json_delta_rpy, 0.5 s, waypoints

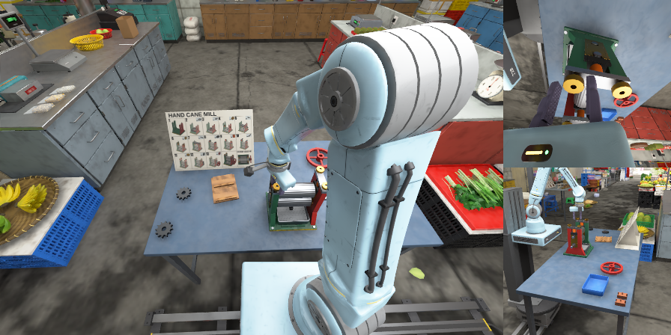R 407 105 251, 1 0 -100, 89 46 0, 40. Base. Head 0 49. Camera 18 184 779, 65 0 -76, 0 -100 0

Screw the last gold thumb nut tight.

{"arm": {"position": {"x": -17.6, "y": 10.5, "z": -0.1}, "rotation": {"roll": -0.4, "pitch": 0.1, "yaw": 66.2}}, "base": {"forward": -0.1, "left": 0.0, "turn_left": 0.0}}
